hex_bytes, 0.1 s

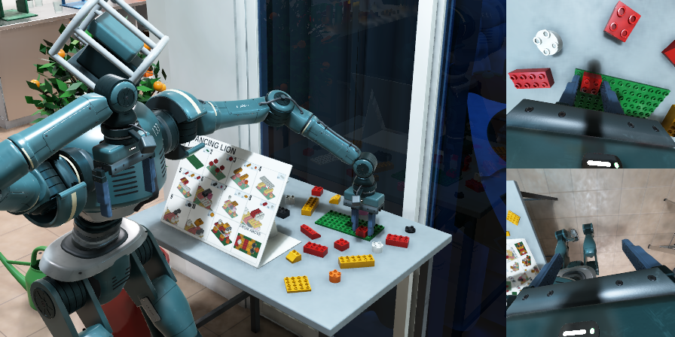R -253 551 1112, 0 100 0, -55 0 -84, 110. L 303 962 1692, 2 100 -1, -80 2 60, 40. Base. Camera 988, -1 41 91, 100 3 0

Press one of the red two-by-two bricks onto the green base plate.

8008008008008008000007FF8007F880080080091D800800800
